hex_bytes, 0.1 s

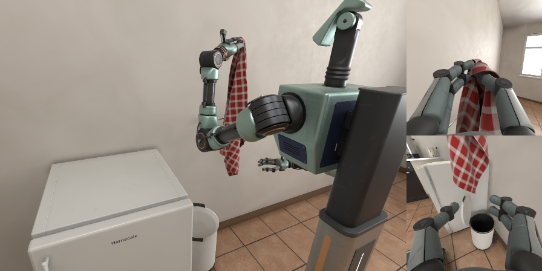R 375 612 1148, -99 13 -7, -7 1 100, 55, tips 0 -37 145, 12 36 147, -12 35 147. L 157 -53 1087, 54 -33 77, 82 0 -58, 0, tips 0 3 146, 12 -8 148, -12 -4 147. Camera 1419, 1 35 94, 100 -4 0

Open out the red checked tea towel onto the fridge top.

7977F381F8008008008FA80080080080080080080080080080980680F800800800FFF800800800800800800800800800
